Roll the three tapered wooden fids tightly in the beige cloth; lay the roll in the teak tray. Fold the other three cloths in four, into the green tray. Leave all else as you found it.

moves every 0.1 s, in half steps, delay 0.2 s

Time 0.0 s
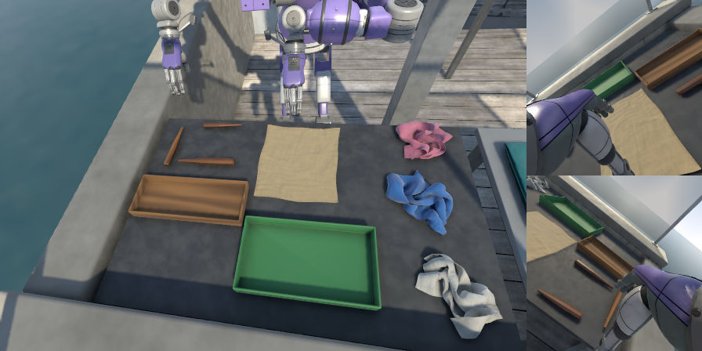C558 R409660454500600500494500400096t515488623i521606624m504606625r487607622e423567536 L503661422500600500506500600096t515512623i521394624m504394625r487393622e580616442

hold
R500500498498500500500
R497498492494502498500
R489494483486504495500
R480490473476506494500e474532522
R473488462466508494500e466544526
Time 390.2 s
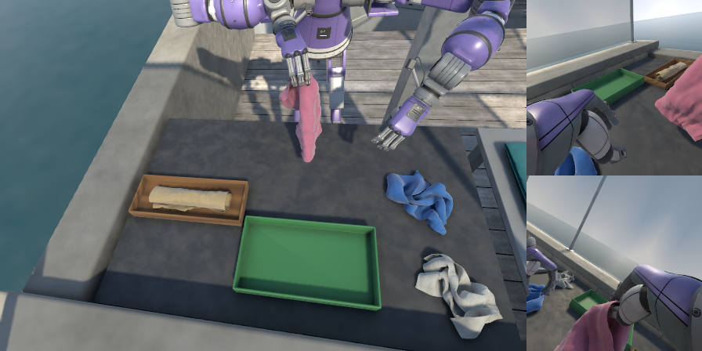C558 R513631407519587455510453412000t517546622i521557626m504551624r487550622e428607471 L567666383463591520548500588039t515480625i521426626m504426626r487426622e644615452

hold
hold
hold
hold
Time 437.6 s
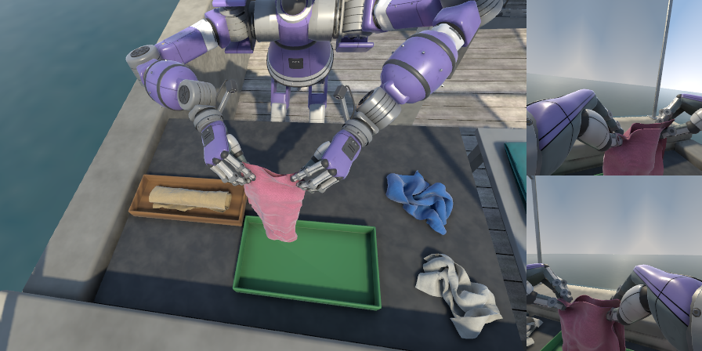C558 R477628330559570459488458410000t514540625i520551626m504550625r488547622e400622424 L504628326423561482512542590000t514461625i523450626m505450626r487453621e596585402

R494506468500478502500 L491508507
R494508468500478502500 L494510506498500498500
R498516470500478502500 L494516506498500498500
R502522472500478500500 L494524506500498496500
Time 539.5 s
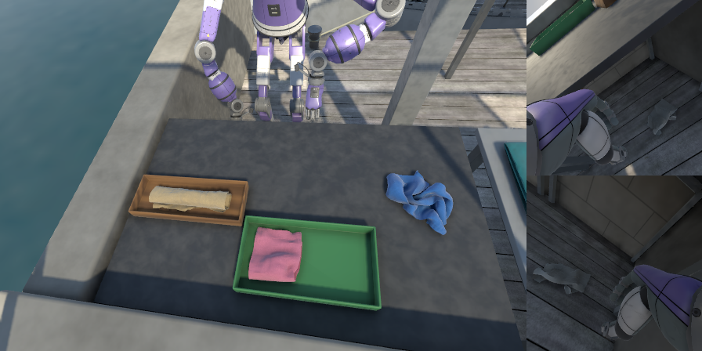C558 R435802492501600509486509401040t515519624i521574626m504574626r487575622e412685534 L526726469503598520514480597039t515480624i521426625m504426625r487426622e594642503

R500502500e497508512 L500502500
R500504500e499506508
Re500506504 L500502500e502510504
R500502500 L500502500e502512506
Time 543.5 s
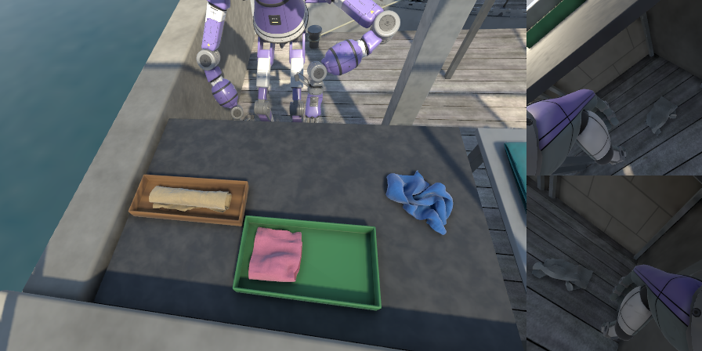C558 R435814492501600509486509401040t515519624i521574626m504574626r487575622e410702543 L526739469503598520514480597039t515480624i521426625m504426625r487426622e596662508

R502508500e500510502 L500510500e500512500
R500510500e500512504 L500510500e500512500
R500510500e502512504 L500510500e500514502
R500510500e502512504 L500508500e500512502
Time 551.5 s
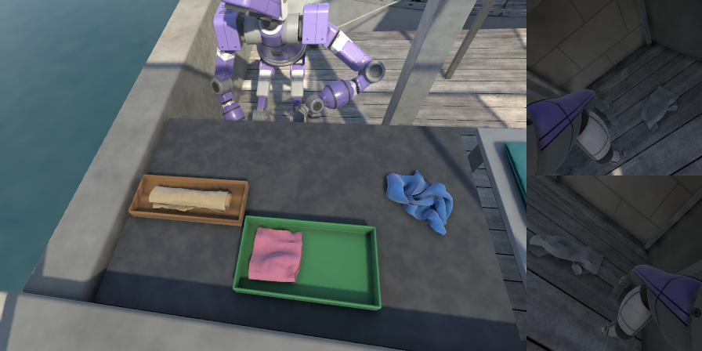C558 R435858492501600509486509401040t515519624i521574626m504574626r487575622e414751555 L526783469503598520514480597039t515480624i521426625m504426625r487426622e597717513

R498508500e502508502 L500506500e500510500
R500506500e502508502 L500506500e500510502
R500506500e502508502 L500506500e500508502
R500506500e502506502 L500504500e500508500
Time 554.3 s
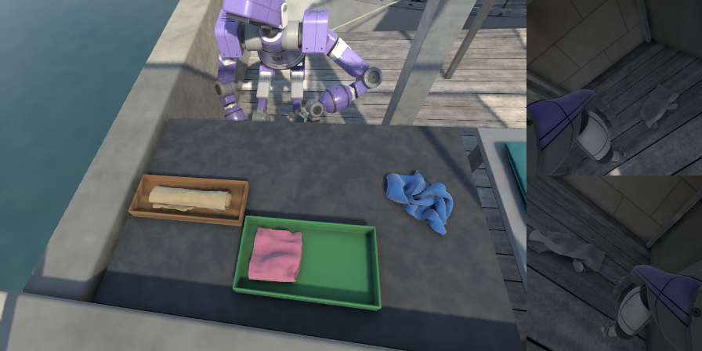C558 R435864492501600509486509401040t515519624i521574626m504574626r487575622e416758558 L526789469503598520514480597039t515480624i521426625m504426625r487426622e597727514

L500502500
hold
hold
hold
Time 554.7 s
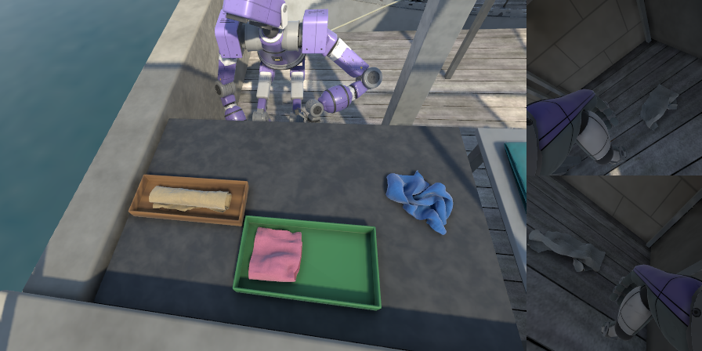C558 R435864492501600509486509401040t515519624i521574626m504574626r487575622e416759558 L526789469503598520514480597039t515480624i521426625m504426625r487426622e597727515

hold
B501501500
B503502500
B504503500
B506503500
B507504500
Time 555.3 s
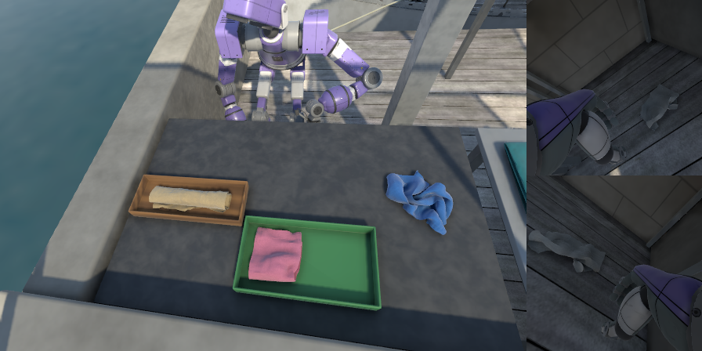C558 R436864492501600509486509401040t515519624i521574626m504574626r487575622e416759557 L526789468503598520514480597039t515480624i521426625m504426625r487426622e597727514

L500500500 B509505500
B510506500
B511507500
B512507500
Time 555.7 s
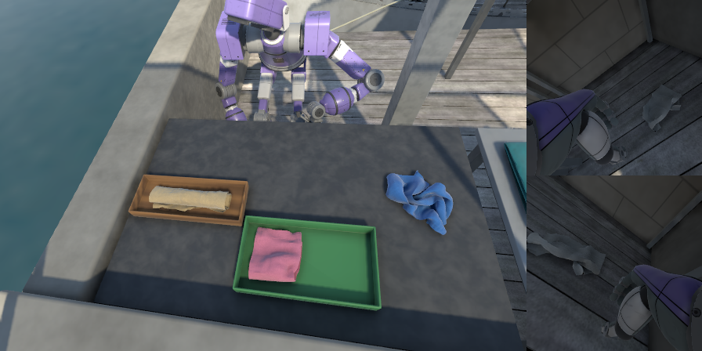C558 R437864488501600509486509401040t515519624i521574626m504574626r487575622e418759554 L528789464503598520514480597039t515480624i521426625m504426625r487426622e598727511

B513508500
B513508500
B513508500
B514508500
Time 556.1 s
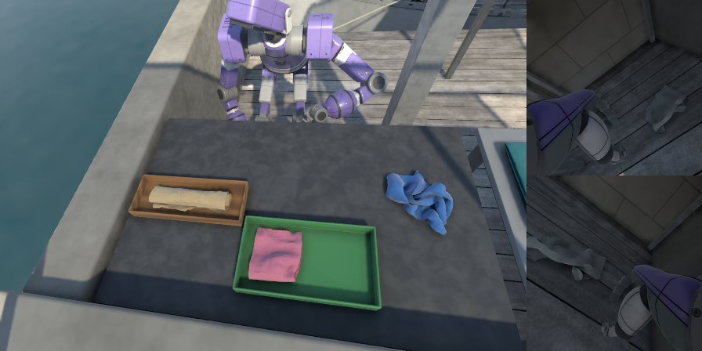C558 R440864482501600509486509401040t515519624i521574626m504574626r487575622e420759549 L530789459503598520514480597039t515480624i521426625m504426625r487426622e600727506

B514509500
B514509500
B514508500
B513508500
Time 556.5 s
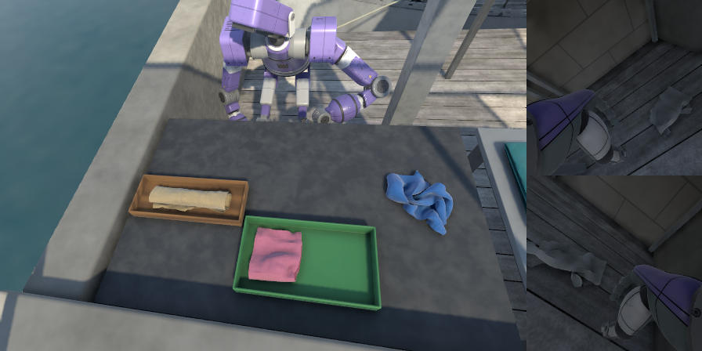C558 R442864476501600509486509401040t515519624i521574626m504574626r487575622e423759542 L533789452503598520514480597039t515480624i521426625m504426625r487426622e603727499

B512508500
B512507501
B511506501
B509506500
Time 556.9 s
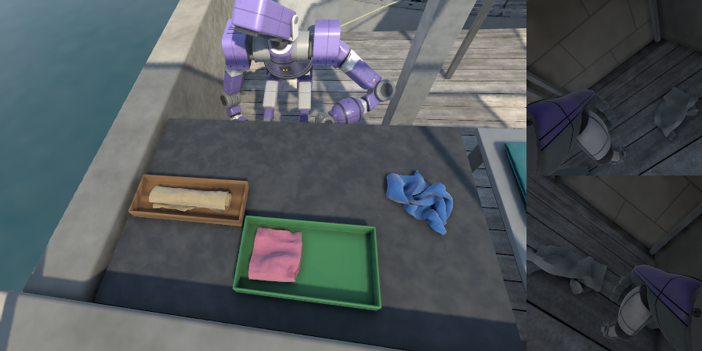C558 R445864470501600509486509401040t515519624i521574626m504574626r487575622e425759536 L536789447503598520514480597039t515480624i521426625m504426625r487426622e606727493

B508505500
B507504500
B506503500
B504503500
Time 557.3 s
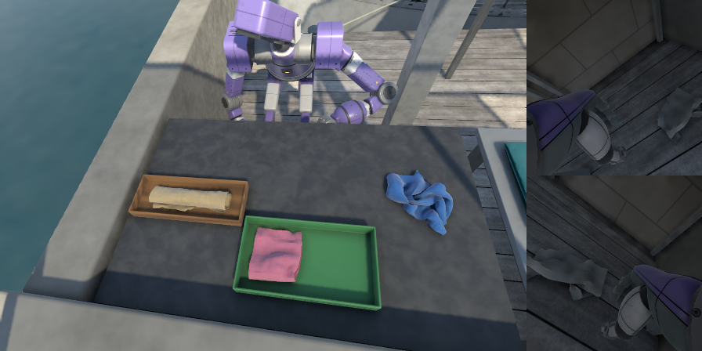C558 R447864466501600509486509401040t515519624i521574626m504574626r487575622e427759532 L537789443503598520514480597039t515480624i521426625m504426625r487426622e608727489

B502502500
hold
hold
R507494492498508500500
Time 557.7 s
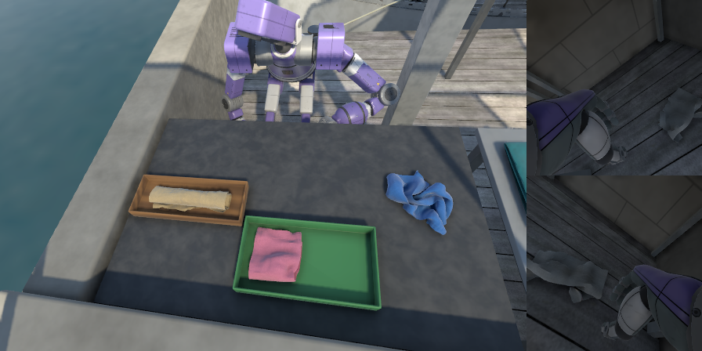C558 R448864464501600509486509401040t515519624i521574626m504574626r487575622e428759530 L538789441503598520514480597039t515480624i521426625m504426625r487426622e609727487

R515486485496516502500
R522480479494522504500
R526476476492528503500t500501500r500499500
R526474474492530503500
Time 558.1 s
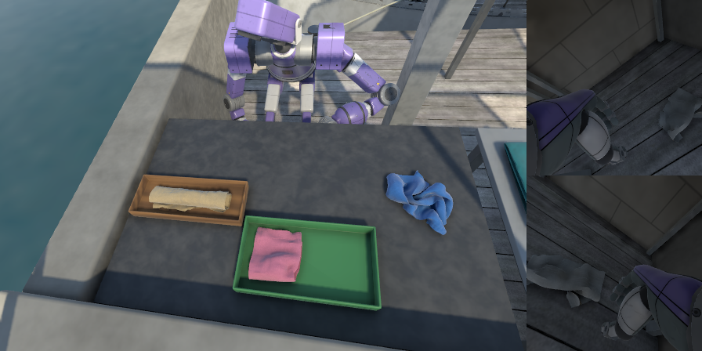C558 R450862462501600507479507403040t515519624i521574626m504574626r487575622e430759530 L538789441503598520514480597039t515480624i521426625m504426625r487426622e609727487

R526474474494528502500
R517484483496518502500e511502491
Re481498481
R498500500e467494478
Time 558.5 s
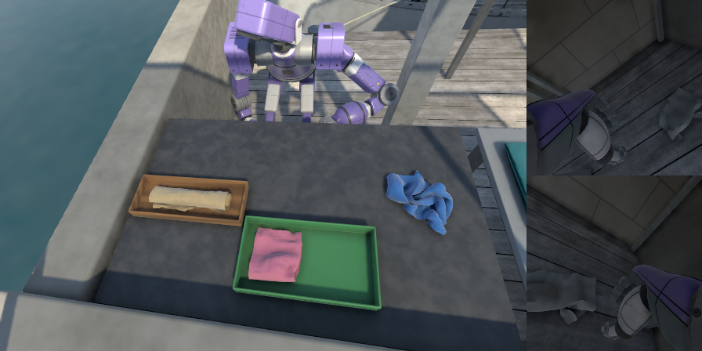C558 R455857456501600501459502409039t515520624i521574626m504574626r487574622e439761532 L538789441503598520514480597039t515480624i521426625m504426625r487426622e609727487

Re470492476
R504496494498506500500i500499500m500499500e483496481
R513486485496518502500e511504487
R522478479494522502500
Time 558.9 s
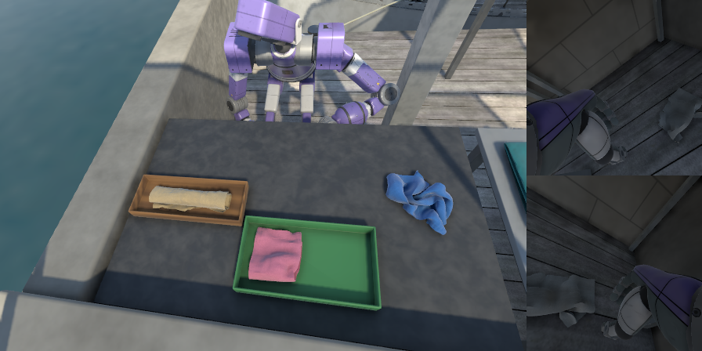C558 R455856456499600501458500409039t515520624i521574626m504574626r487574622e434761528 L538789441503598520514480597039t515480624i521426625m504426625r487426622e609727487

R519482481496518502500
R511490489498512502500
hold
hold
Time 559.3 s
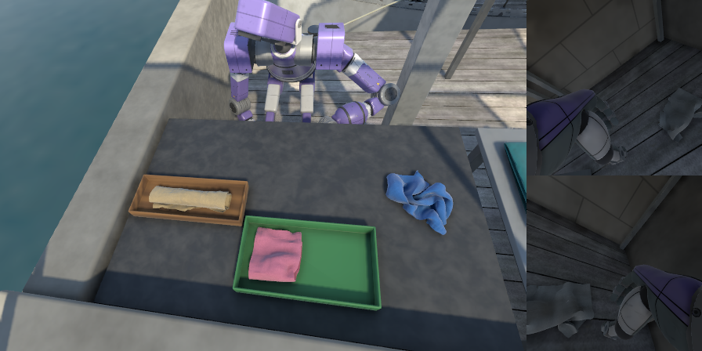C558 R459853452498600497446497416038t515520624i521573626m504573626r487574622e438762526 L538789441503598520514480597039t515480624i521426625m504426625r487426622e609727487

hold
hold
hold
R502502500
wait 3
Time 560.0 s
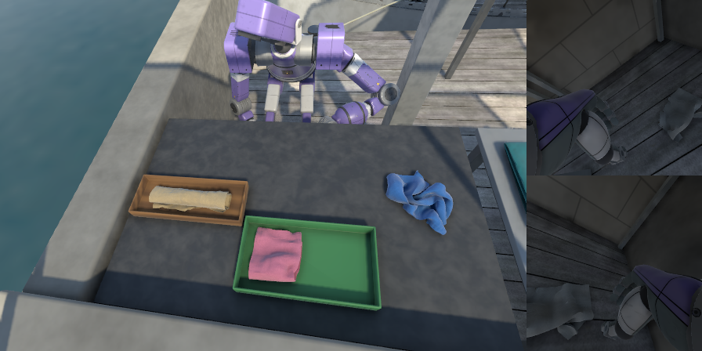C558 R459853451498600497445497417038t515520624i521573626m504573626r487574622e439762525 L538789441503598520514480597039t515480624i521426625m504426625r487426622e609727487

hold
R500502500 L500502500
R500504500 L500504500
R500506500 L500506500
R500506500e498510502 L500508500e500508498
R500508500e496514502 L500508500e502512498
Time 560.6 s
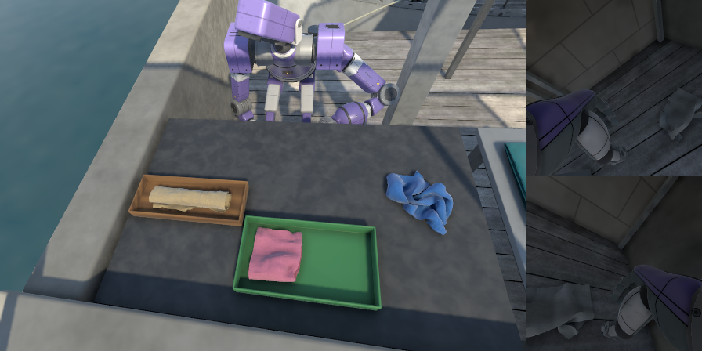C558 R459853451498600497445497417038t515520624i521573626m504573626r487574622e440762525 L538789441503598520514480597039t515480624i521426625m504426625r487426622e609728487

R498510500e496512502 L500508500e502510498
R500508500e498510500 L500508500e500508498
R500508500e498510500 L500508500e500510498
R500508500e498510500 L500508500e500510498
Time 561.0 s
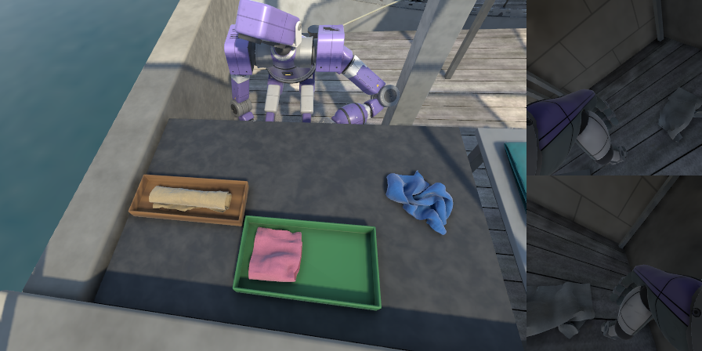C558 R459855451498600497445497416038t515520624i521573626m504573626r487574622e439764525 L538791441503598520514480597039t515480624i521426625m504426625r487426622e609729486

R500508500e498508500 L500508500e500508498
R500506500e500506500 L500506500e500506498
R500504500e500506500 L500504500e500504500
Re500504500
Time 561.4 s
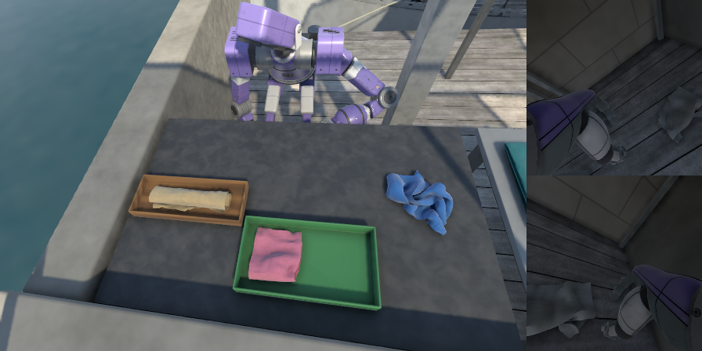C558 R459857451498600497445497416038t515520624i521573626m504573626r487574622e439766525 L538793441503598520514480597039t515480624i521426625m504426625r487426622e609731486

R500502500 L500502500
hold
hold
hold
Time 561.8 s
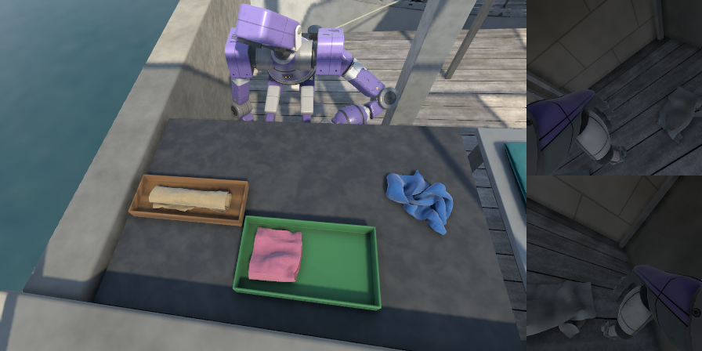C558 R459857451498600497445497416038t515520624i521573626m504573626r487574622e439767525 L538793441503598520514480597039t515480624i521426625m504426625r487426622e609732486

L504520496498500502500
L509542491498500504500
L511562487498498506500
L511572485495498508500
L513580485493500510500
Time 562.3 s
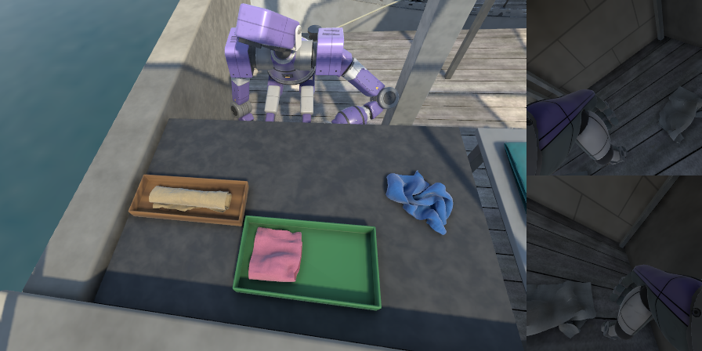C558 R459857451498600497445497416038t515520624i521573626m504573626r487574622e439767525 L539796440502598519514481597039t515480624i521426625m504426625r487426622e609733487

L513580483493500510500
L515578483493498508500
L513580483493498508500e481526507
L513580485493498508500
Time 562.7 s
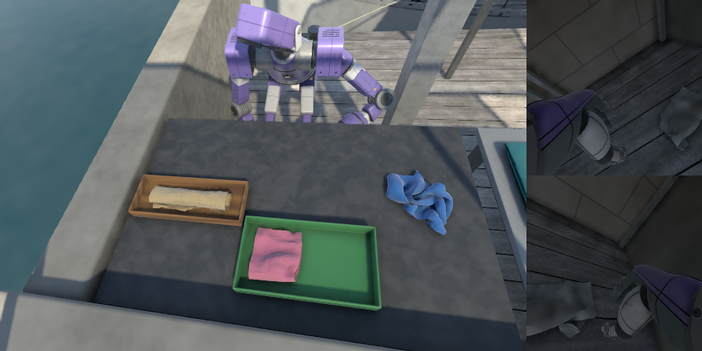C558 R459857451498600497445497416038t515520624i521573626m504573626r487574622e439767525 L541814436495599516515485598039t515480624i521426625m504426625r487426622e607737491

R500500500 L513576483495498508500
L511558487496500506500
L507538490496500504500
L504518496
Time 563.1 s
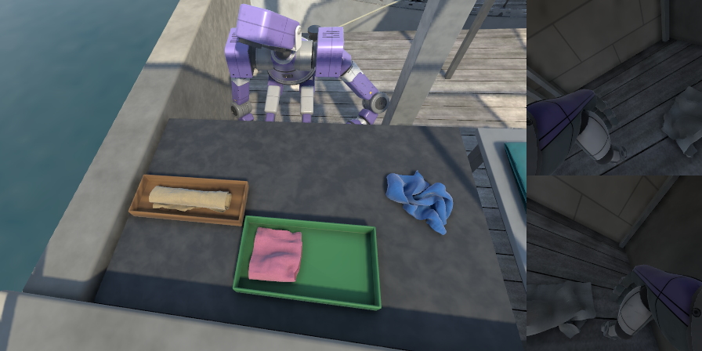C558 R459857451498600497445497416038t515520624i521573626m504573626r487574622e439767525 L544831432490599512514489598039t515480624i521426625m504426625r487426622e603743492

hold
L500500500
hold
hold
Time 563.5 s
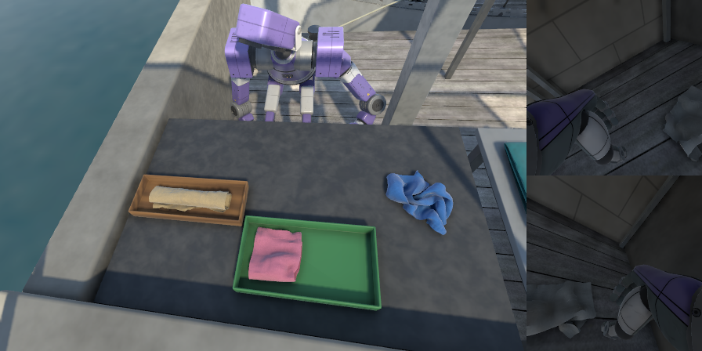C558 R459857451498600497445497416038t515520624i521573626m504573626r487574622e439767525 L545836431488599511514491599039t515480624i521426625m504426625r487426622e601745493

R498500500 B500501500
R494500502 B501503500
R490500503 B501505500
R486500505 B501507500
R482500505 B501509500
R478500504 B501511500
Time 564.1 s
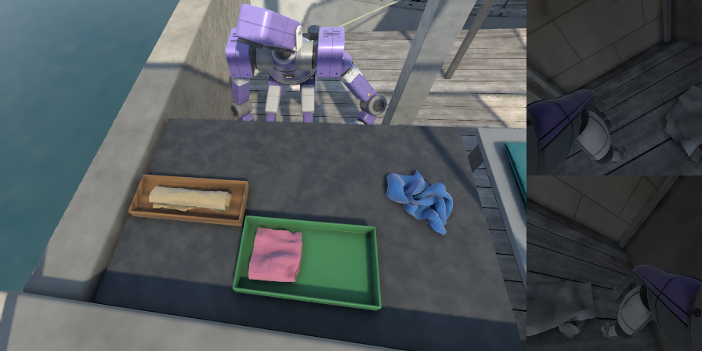C558 R459857451498600497445497416038t515520624i521573626m504573626r487574622e439767525 L546836431488599511514491599039t515480624i521426625m504426625r487426622e602745492

R475500506 B502513500
R473500508 B502514500
R471500508 B502515500
R469500508 B502515500
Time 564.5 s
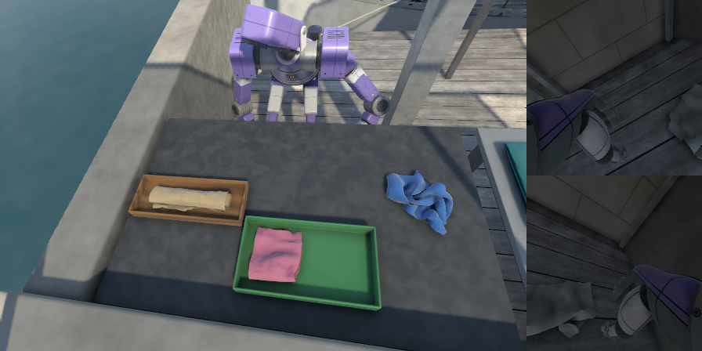C558 R459857451498600497445497417038t515520624i521573626m504573626r487574622e441766526 L549836430488599511514491599039t515480624i521426625m504426625r487426622e606745491

R469500508 B502515500
R469500508 B502516500
R469500508 B502516500
R469500508 B502515500
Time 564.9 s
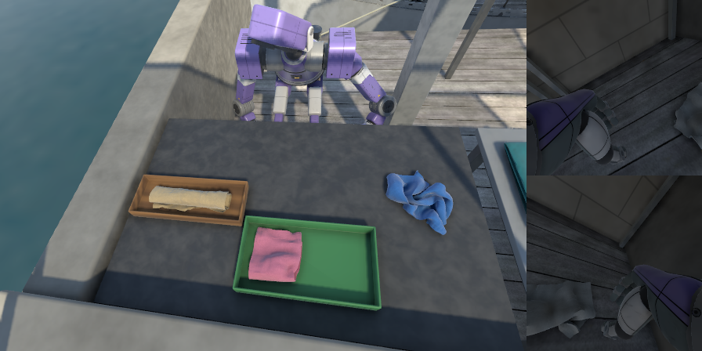C558 R459857451498600497445497416038t515520624i521573626m504573626r487574622e443765526 L556836428488599511514491599039t515480624i521426625m504426625r487426622e612745489

R471500508e478492504 B502515500
R473500508e478492502 B502514500
R475500506 B502513500
R477500506 B501511500
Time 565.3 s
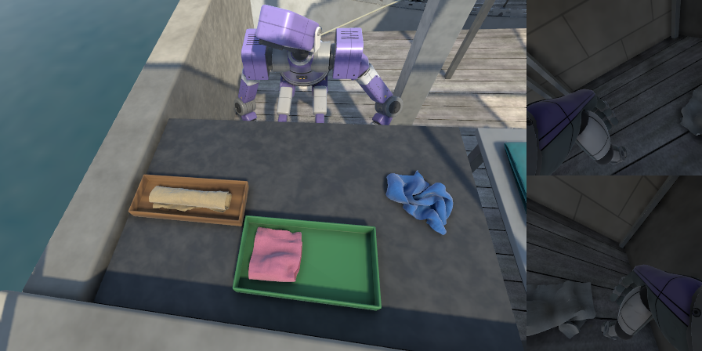C558 R459857451498600497445497416038t515520624i521573626m504573626r487574622e445763526 L563836426488599510514491599039t515480624i521426625m504426625r487426622e619745488

R482500505 B501510500
R486500505 B501508500
R488502503 B501506500
R492500501 B501504500
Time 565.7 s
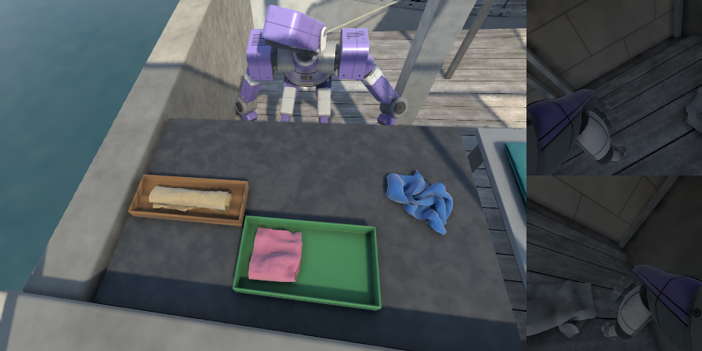C558 R459857451498600497445497416038t515520624i521573626m504573626r487574622e447762525 L568836425488599510514491599039t515480624i521426625m504426625r487426622e624745486

R496500502
hold
hold
hold
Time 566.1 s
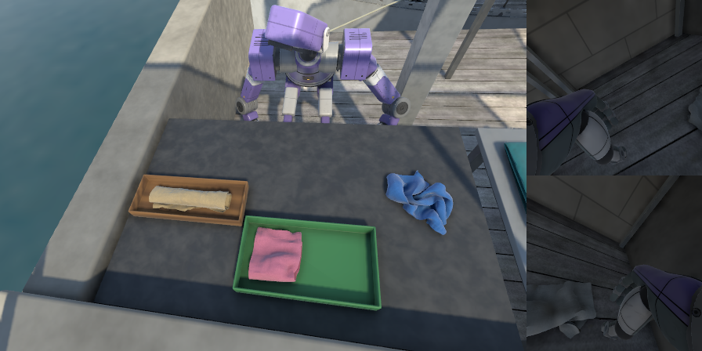C558 R459857451498600497445497416038t515520624i521573626m504573626r487574622e448762525 L570836424488599511514491599039t515480624i521426625m504426625r487426622e625745486

hold
R500500500
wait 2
R500502500 L500502500
Le498506506
R500502500 L500502500
R500502500 L500502500
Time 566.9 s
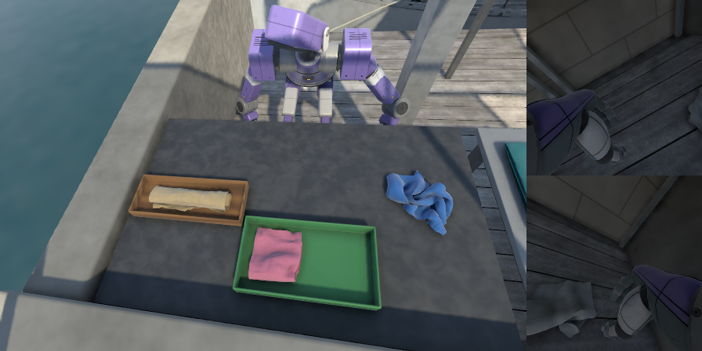C558 R459858451498600497445497417038t515520624i521573626m504573626r487574622e448762525 L570836424488599510514491599039t515480624i521426625m504426625r487426622e625745486

R500502500 L500502498e497508508
R500504500 L500504500e497512510
R500504500 L500504502e500510506
R500504500 L500504500e500506504
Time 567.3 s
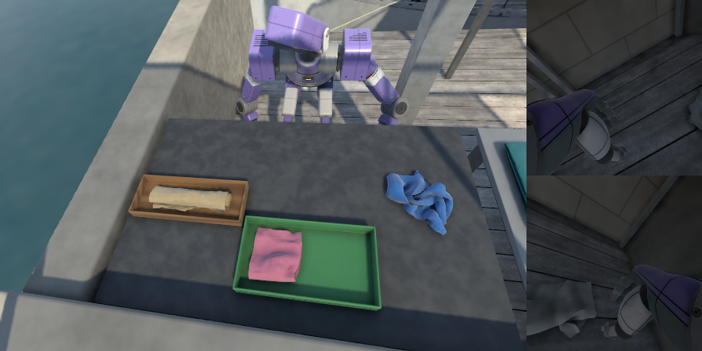C558 R459858451498600497445497416038t515520624i521573626m504573626r487574622e448762525 L570837424488599511514491599039t515480624i521426625m504426625r487426622e625747487

R500504500 L500504500e498506504
R500506500 L500506500e498508504
R500506500 L500506500e498510504
R500506500 L500506500e500510504
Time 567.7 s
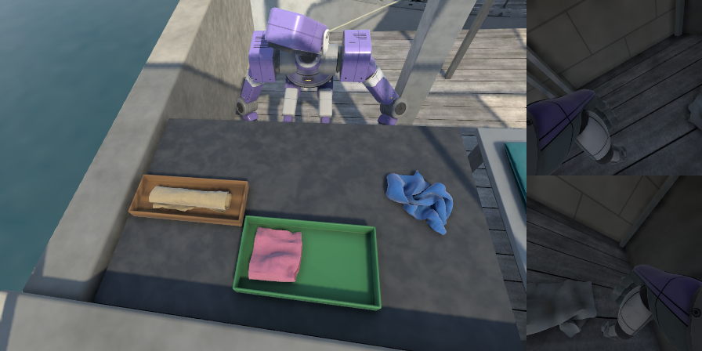C558 R459859451498600497445497416038t515520624i521573626m504573626r487574622e447763525 L570838424488599510514491599039t515480624i521426625m504426625r487426622e625749488

R500504500 L500506500e500508504
R500506500 L500506500e498510504
R500506500 L500506500e498510504
R500508500 L500508500e500510504
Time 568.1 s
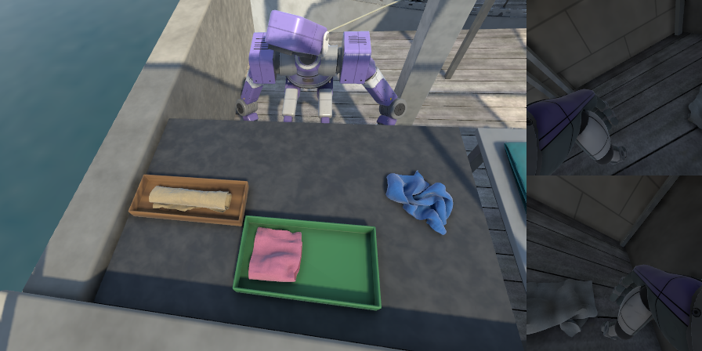C558 R459860451498600497445497416038t515520624i521573626m504573626r487574622e447765525 L570839424488599511514491599039t515480624i521426625m504426625r487426622e624751489

R500508500 L500508500e500510504
R500508500 L500508500e500510504
R500506500 L500508500e500510504
R500508500 L500508500e498512504
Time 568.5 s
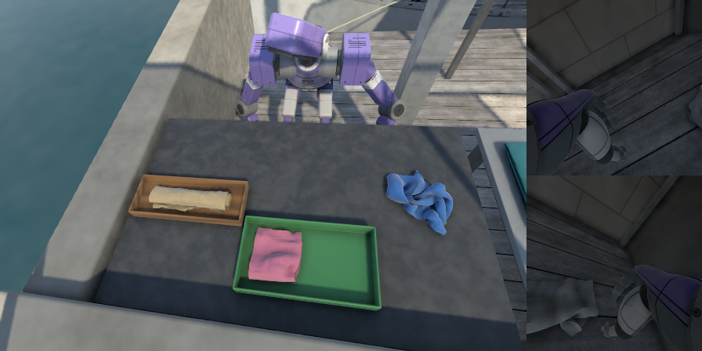C558 R459862451498600497445497416038t515520624i521573626m504573626r487574622e447766525 L570841424488599510514491599039t515480624i521426625m504426625r487426622e624753490

R498508500 L500508500e498512504
R500508500 L500508500e498512504
R500510500 L498508500e500512504
R500510500 L498510500e500512502
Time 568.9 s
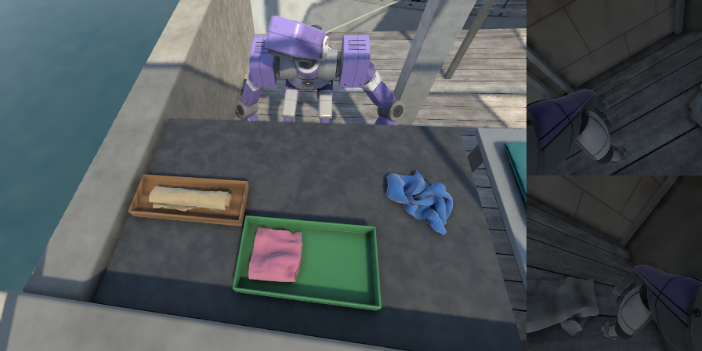C558 R459864451498600497445497417038t515520624i521573626m504573626r487574622e447768525 L570843424488599511514491599039t515480624i521426625m504426625r487426622e624755491

R500510500 L500510500e498512504
R500510500 L502510500e498512504
R500510500 L500510500e500512504
R500510500 L500510500e500514502
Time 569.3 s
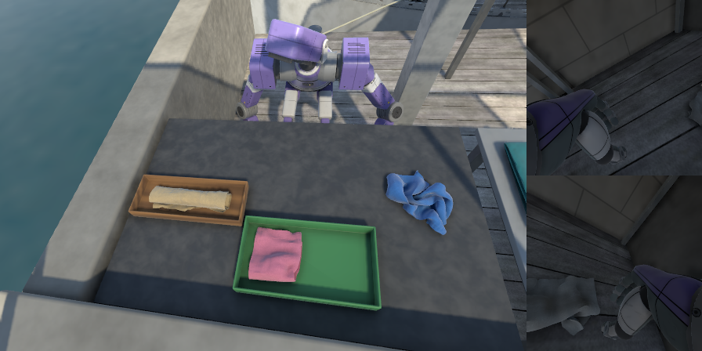C558 R459866452498600497445497417038t515520624i521573626m504573626r487574622e447770525 L570845424488599510514491599039t515480624i521426625m504426625r487426622e623758491

R500510500 L500510500e500512504
R500510500 L500510500e498512504
R500510500 L500510500e498514504
R500510500 L500512500e498514504
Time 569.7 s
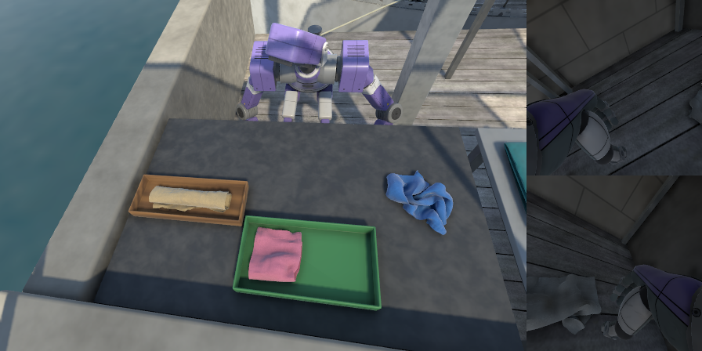C558 R459868452498600497445497417038t515520624i521573626m504573626r487574622e446772525 L570847424488599511514491599039t515480624i521426625m504426625r487426622e623760492

R500512500 L500512500e498514502
R500512500 L500510500e498512502
R500510500 L500510500e498512504
R500510500e498510498 L500512500e498514504
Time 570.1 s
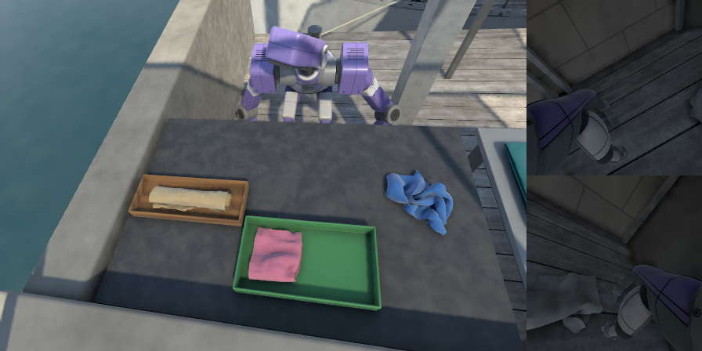C558 R459870452498600497445497416038t515520624i521573626m504573626r487574622e446775525 L570849424488599511514491599039t515480624i521426625m504426625r487426622e623763493

R500512500e498512500 L500512500e498514502
R500512500e500512500 L500510500e498514502
R500510500e500510500 L500510500e498512502
R500510500e500510498 L500512500e498512502
